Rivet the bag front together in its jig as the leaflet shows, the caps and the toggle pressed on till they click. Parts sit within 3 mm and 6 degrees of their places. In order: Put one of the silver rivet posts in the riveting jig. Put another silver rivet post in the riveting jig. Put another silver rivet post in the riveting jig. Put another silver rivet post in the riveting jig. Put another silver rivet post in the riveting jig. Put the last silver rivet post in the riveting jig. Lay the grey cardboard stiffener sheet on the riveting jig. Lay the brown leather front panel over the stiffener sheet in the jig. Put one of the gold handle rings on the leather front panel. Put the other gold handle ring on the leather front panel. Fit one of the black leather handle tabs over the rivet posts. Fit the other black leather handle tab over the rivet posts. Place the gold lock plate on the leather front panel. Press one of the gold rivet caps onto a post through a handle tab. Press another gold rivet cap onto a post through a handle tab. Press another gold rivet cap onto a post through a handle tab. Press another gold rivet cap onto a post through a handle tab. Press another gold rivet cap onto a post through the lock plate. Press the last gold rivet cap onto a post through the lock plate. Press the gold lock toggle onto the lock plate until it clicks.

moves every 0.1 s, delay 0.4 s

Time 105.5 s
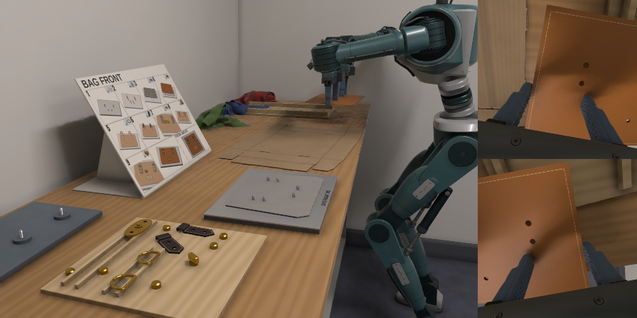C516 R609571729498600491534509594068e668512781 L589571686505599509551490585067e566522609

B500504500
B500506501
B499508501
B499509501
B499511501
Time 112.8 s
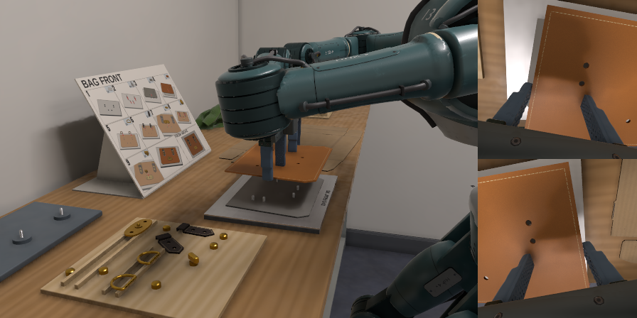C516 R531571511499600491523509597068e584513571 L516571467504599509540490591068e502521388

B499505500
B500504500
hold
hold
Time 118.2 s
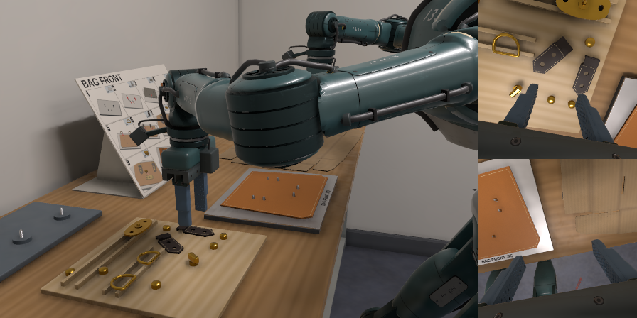C516 R547553525500600500531500595092e606506571 L477577425501600503535496594052e507520354

L492513492499500501500
L497511498499500501500
L499506500
hold
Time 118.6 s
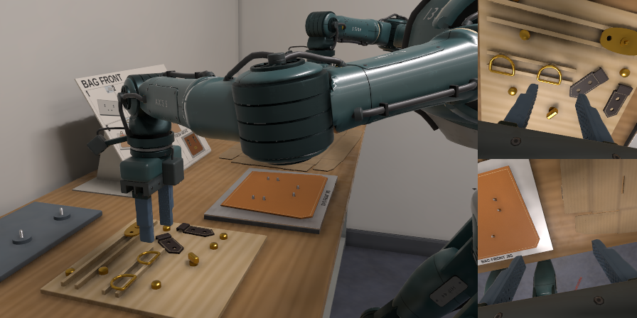C516 R547553525500600500531500595092e606505571 L464579412501600501533499594052e508518351

hold
L501505501
L501510502
L501512501
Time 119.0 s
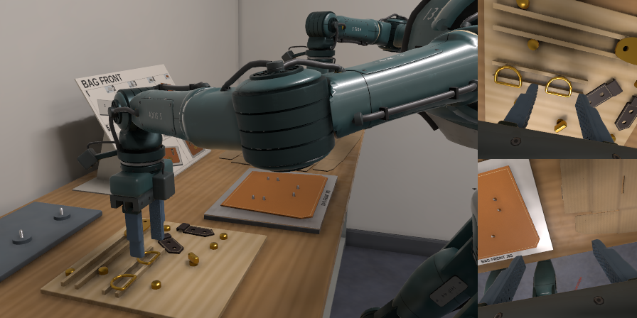C516 R547553525500600500531500595092e606505571 L462583410500600500533500595052e508520351

L500510500
L500507500
L500505501
hold
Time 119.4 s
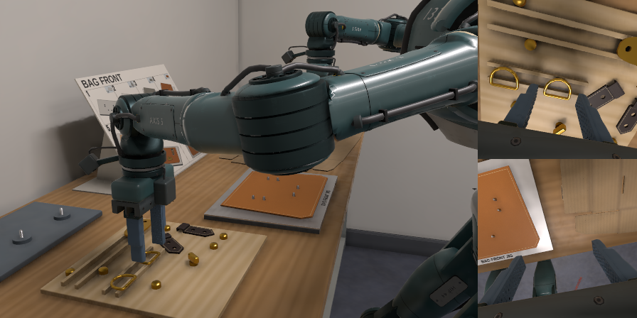C516 R547553525500600500531500595092e606505571 L462585411500600500533500595052e508521352

hold
L500501500500499500474
hold
hold
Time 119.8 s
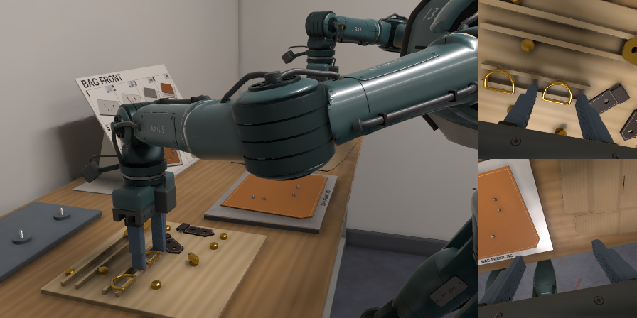C516 R547553525500600500531500595092e606505571 L462588411500600500533500595052e508522352

hold
hold
hold
hold
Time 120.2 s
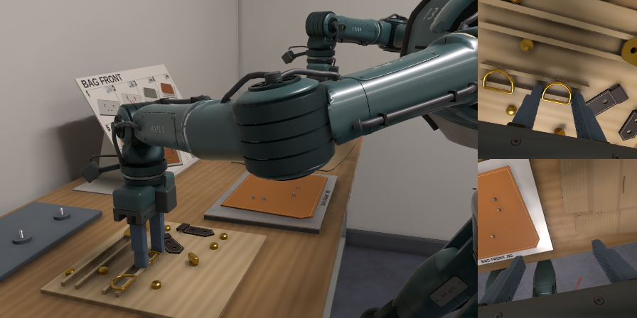C516 R547554526500600500531500595092e606505571 L462588411500600500532500595038e508522352

hold
L500494500
L500485501
L504477509
L509476519
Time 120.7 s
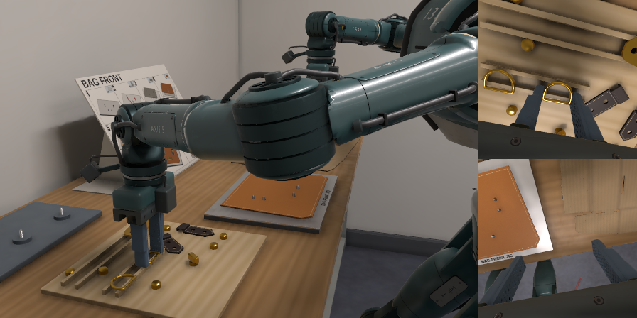C516 R547553525500600500531500595092e606505571 L462588411500600500532500595037e508522352

L515483534e492494516
L521493545e490498524
L524499549e490502529
L525500550e490503534
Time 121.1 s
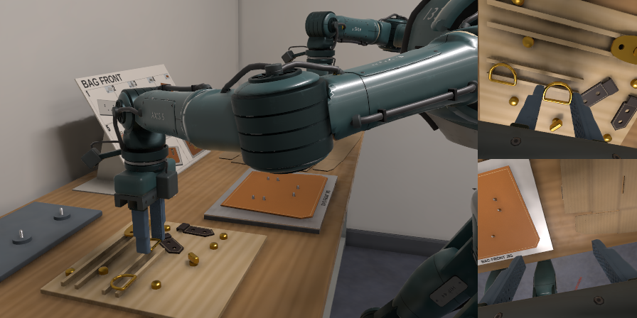C516 R547553525500600500531500595092e606505571 L463582413500600500532500595037e508520352

L525500552e491503537
L524500551e493503538
L524500551e495503540
L524500550
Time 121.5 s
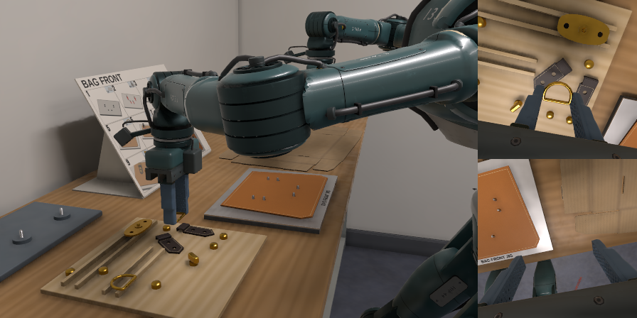C516 R547553525500600500531500595092e606505571 L472579431500600500532500595037e504519361

L525500550
L525500551
L524500550
L525500551
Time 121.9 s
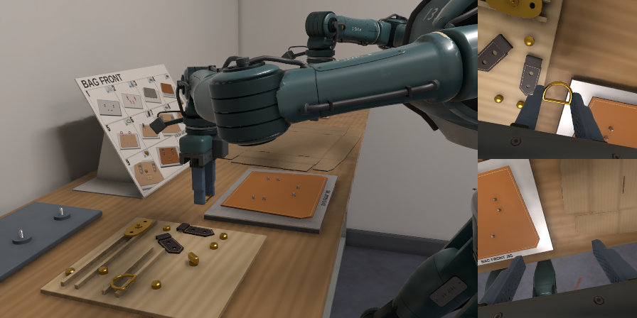C516 R547553525500600500531500595092e606505571 L483579453500600500532500595037e501521378

L525500550e512499547
L525500550e515496548
L523500548
L522501545
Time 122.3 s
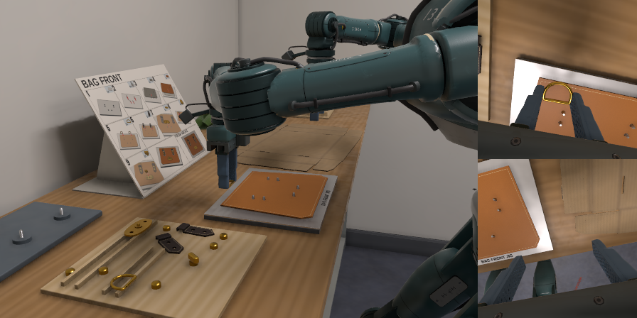C516 R547553525500600500531500595092e606505571 L494579474500600499532500595037e502522397

L519503538
L515507530
L509512518
L504515508
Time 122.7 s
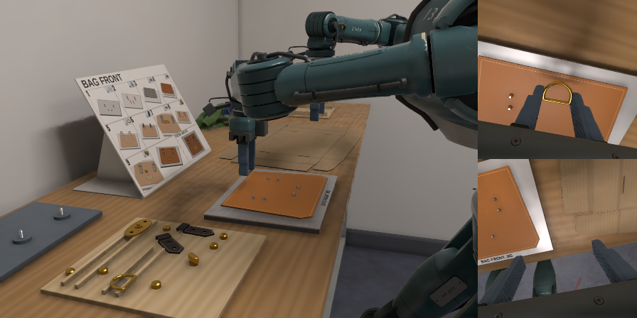C516 R547554525501600500531500595092e606505571 L504579495500600499532500595037e509521418

L500510502
hold
hold
hold
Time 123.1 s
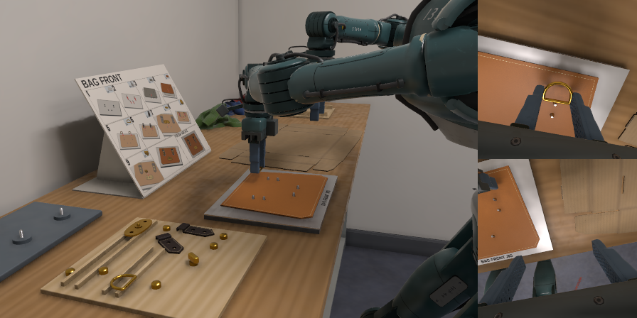C516 R547553526500600500531500595092e606505571 L510582506500600500532500595037e517522431

L498503500500501500500
L497506501500502500500
L498506501500502500500
L500504500
L500504500
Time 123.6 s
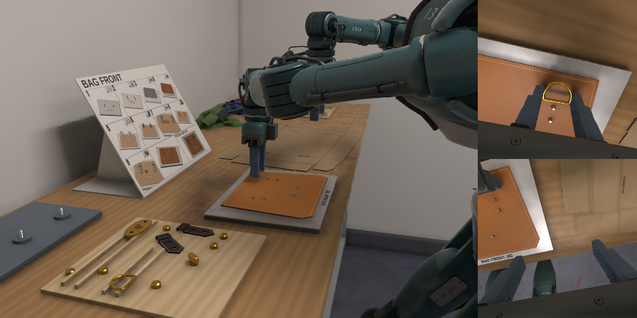C516 R547553525500600500531500595092e606505571 L509584506500600500532500595037e518524431

L500504500
hold
hold
hold
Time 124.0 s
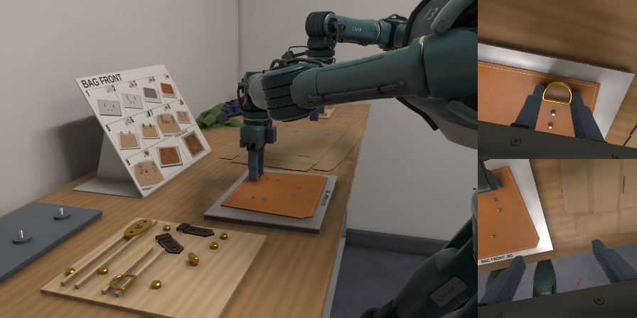C516 R547553525500600500531500595092e606505571 L509586506500600500534500594037e518525432

hold
L500501500500500500515
L500501500500500500509
hold
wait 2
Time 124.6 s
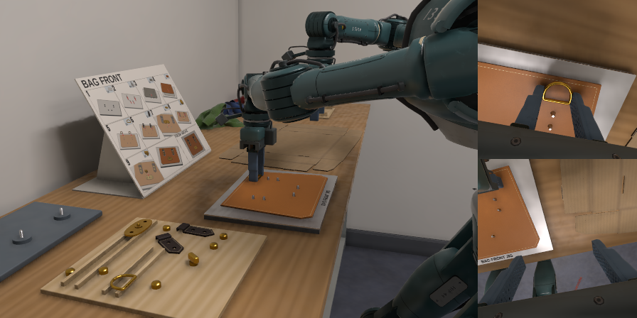C516 R547553525500600500531500595092e606505571 L509587506500600500534500594037e519525432

hold
L500497500
L499490500
L497482496
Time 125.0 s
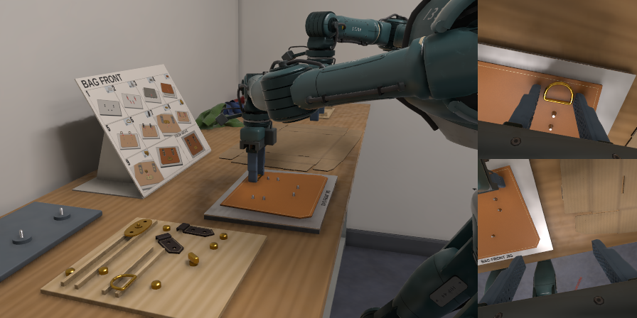C516 R547553525500600500531500595092e606505571 L509587506500600500534500594046e519525432

L495476489e487487487
L489480476500500500506e480490475
L482489463e475494461
L479497454
L478499451
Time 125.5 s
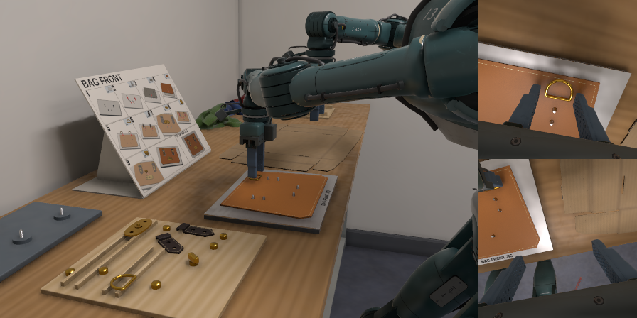C516 R547554526500600500531500595092e606505571 L508583506500600500534500594046e517523431

L477500450499499499500
L477501451
L478501451
L478500450500500500500e493497453
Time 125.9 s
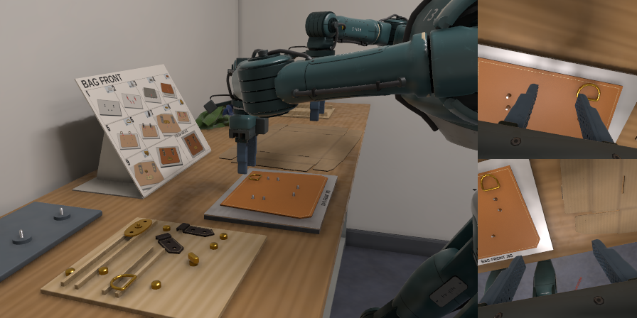C516 R547554525500600500531500595092e606506571 L502578492499600501534500594052e508521416

L477500451
L477500451
L478500451
L478500451
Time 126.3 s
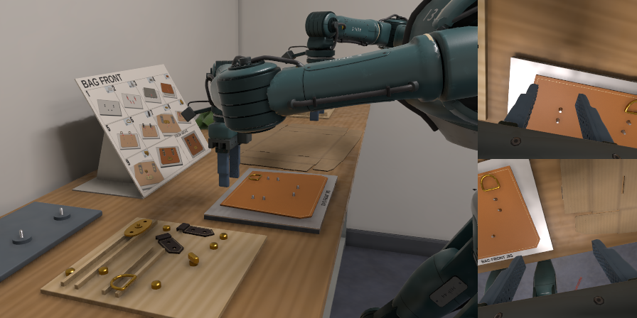C516 R547553526500600500531500595092e606506571 L492578471500600500533500594052e502522396

L478500451499499500500
L478500451e507495464
L477500451e509493464
L478500451e510494467
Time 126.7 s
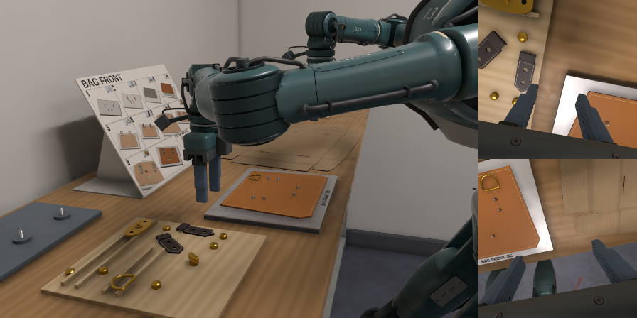C516 R547554525500600500531500595092e606505571 L482577450500600501533500594052e501521376

L478500450e511497470
L477500450e511496473
L478501452
L479500454500499500500
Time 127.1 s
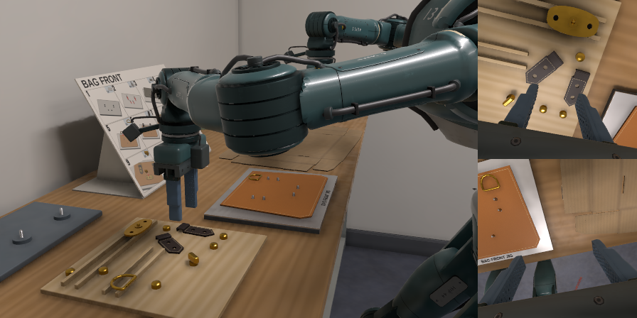C516 R547554525500600500531500595092e606505571 L473577429500600500533500595052e504519361

L482502460
L485505467
L490510477
L494513488
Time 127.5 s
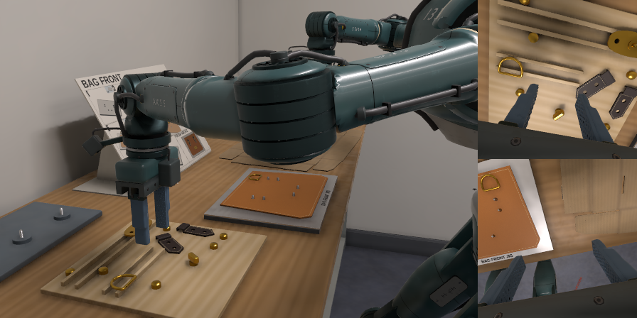C516 R547554525500600500531500595092e606505571 L463578408500600500533500595052e509517349

L498512496
hold
hold
hold
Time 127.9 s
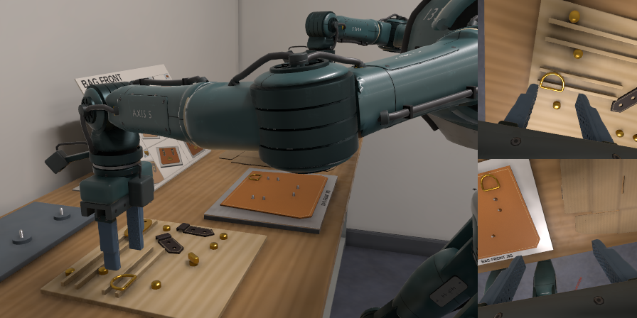C516 R547553525500600500531500595092e606505571 L456580394500600500532500595052e512518343

L501505500
L501510500
L501511500
L500509500
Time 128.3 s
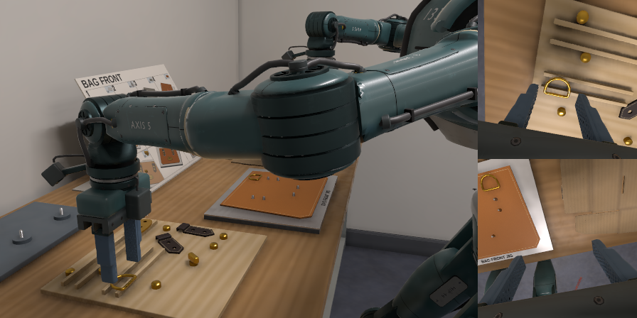C516 R547553525500600500531500595092e606505571 L456583393500600500532500595052e512519344

L500507500
L500505500
L500503500
hold
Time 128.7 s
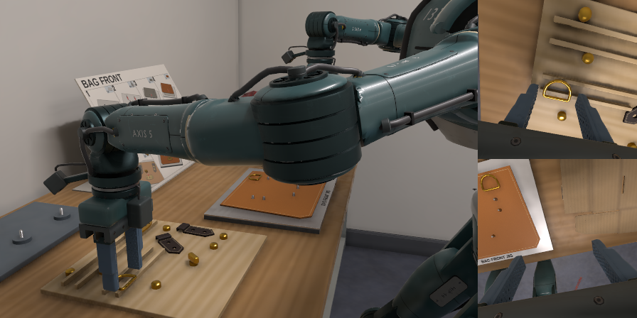C516 R547553525500600500531500595092e606505571 L456586393500600500532500595052e512520344

L500501500500500500474
hold
hold
hold
hold
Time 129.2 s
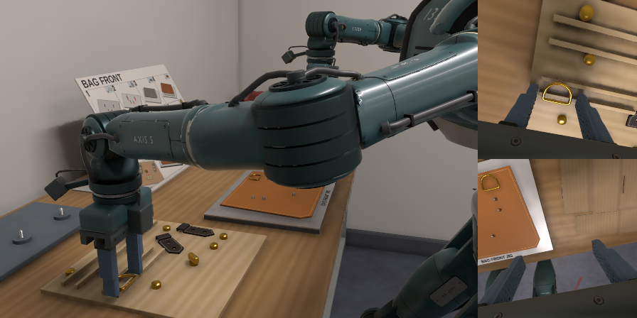C516 R547553525500600500531500595092e606505571 L456588393500600500532500595052e512521344

hold
hold
hold
L500493499
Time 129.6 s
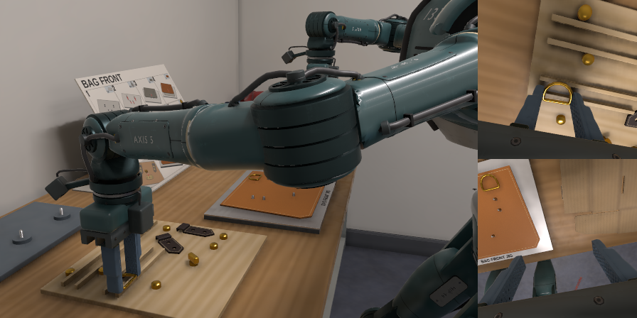C516 R547554526500600500531500595092e606505571 L456588394500600500532500595037e512521344

L501485501
L504477509e498489500
L509476518e496489503
L515483532e493495510
L521494544e490500517
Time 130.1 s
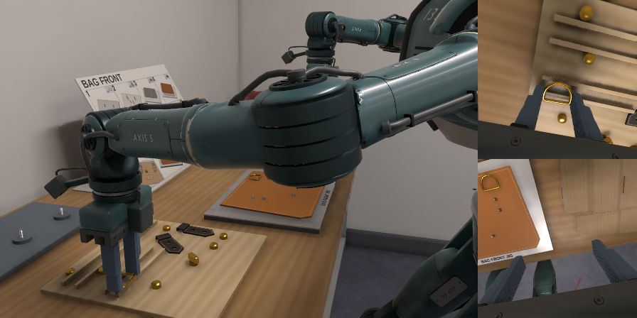C516 R547554525500600500531500595092e606505571 L456586393500600500532500595037e512521344

L525499549
L524500549
L525500550
L525501550
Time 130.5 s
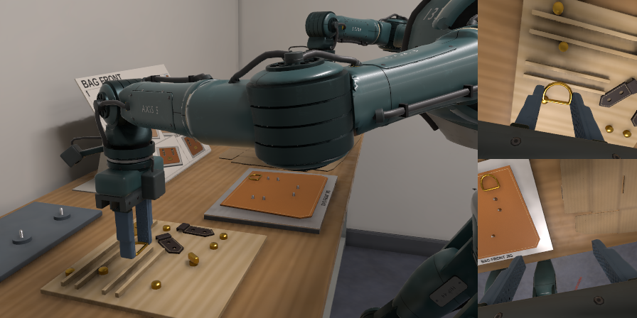C516 R547553525500600500531500595092e606505571 L461578403500600500532500595037e511517345

L525500550
L525500550e490502534
L524500549e491500537
L524500549
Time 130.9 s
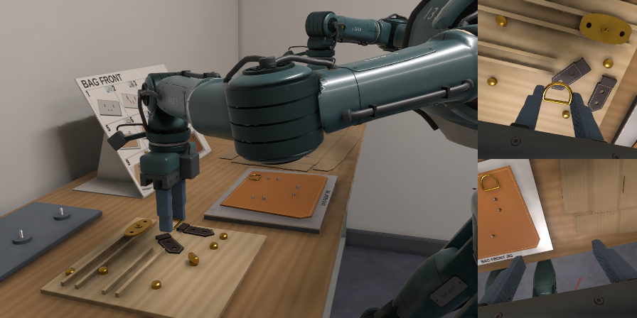C516 R547553525500600500531500595092e606505571 L472578424500600500532500595037e506519355

L524500549
L525500550
L524500547
L523500545501500500500
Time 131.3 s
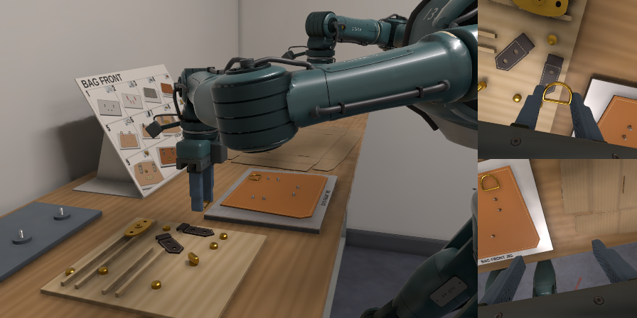C516 R547553525500600500531500595092e606505571 L483578445500600500532500595037e502520370

L519504537e504502534
L515508529e504501528
L509512517
L504513507
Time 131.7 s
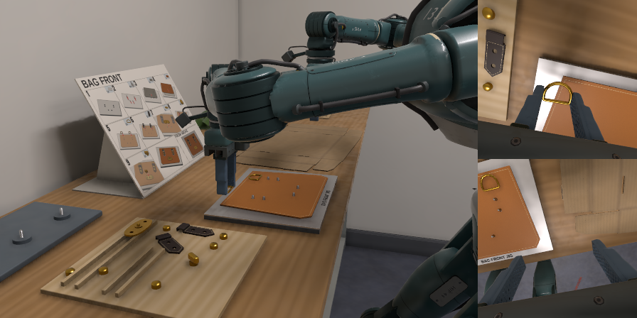C516 R547553525500600500531500595092e606505571 L493578465500600500532500595037e501522388

L501509502
hold
L499501500
hold
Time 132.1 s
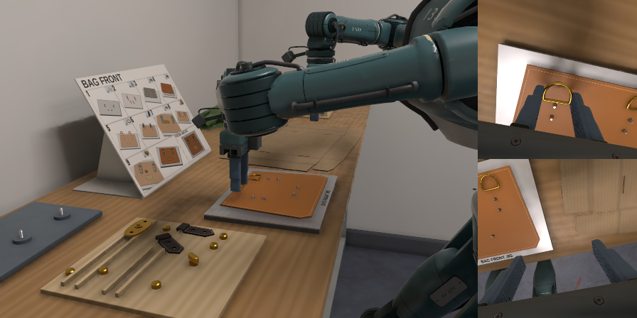C516 R547554526500600500531500595092e606505571 L499582475500600500532500595037e503523400

hold
L500503499500502500500
L500507499500504500500
L500507500
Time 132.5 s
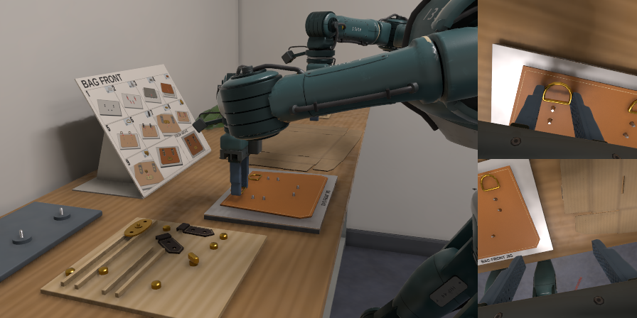C516 R547553525500600500531500595092e606505571 L499584476500600500532500595037e503525400

L500505500
L500504500
L500504500
hold
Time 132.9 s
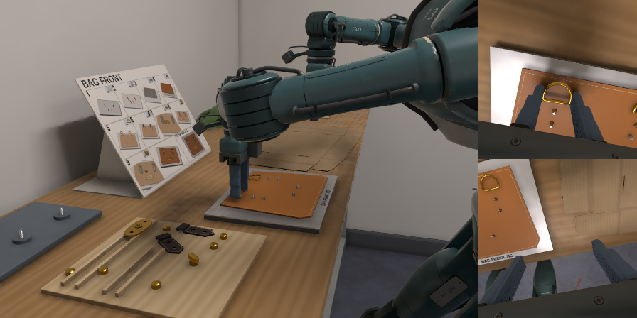C516 R547553525500600500531500595092e606505571 L498586475500600500535500594037e503525400

hold
L500502500500500500514
L500502500500500500509
hold
hold
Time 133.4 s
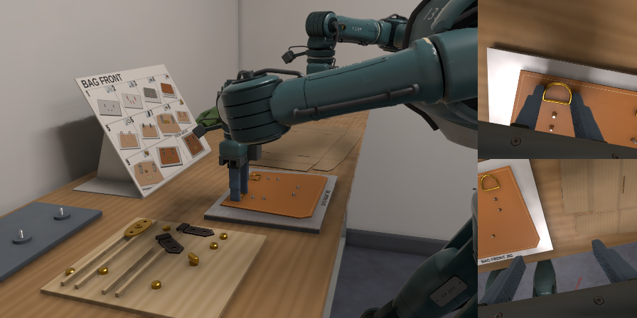C516 R547553525500600500531500595092e606505571 L498587475500600500535500594037e504526400

L501498502
L501491502
L499482498
L495476490
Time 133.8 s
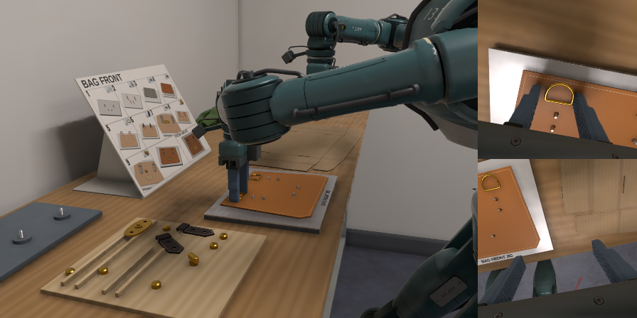C516 R547553525500600500531500595092e606505571 L498587475500600500535500594045e504526400

L488479479500501500494
L480488467
L476496458500501500500
L474499454500501500500e497493459
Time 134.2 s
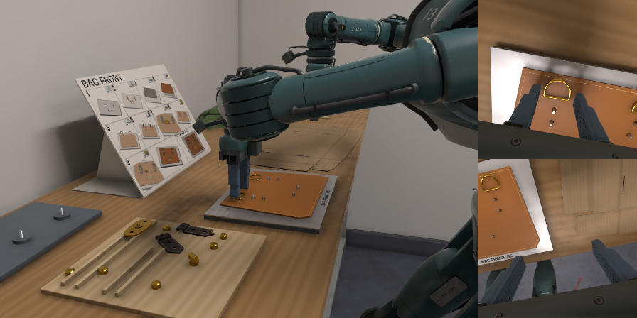C516 R547554526500600500531500595092e606505571 L498583475500600500535500594046e503525400

L475500456499502500500e500494462
L476500459e502496466
L480503465
L483506471500501500500
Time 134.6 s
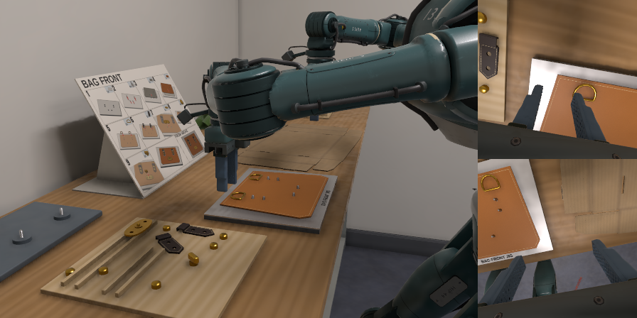C516 R547553525500600500531500595092e606505571 L491577463500600501536500593040e501522387

L489510480
L494513489
L498512496
hold
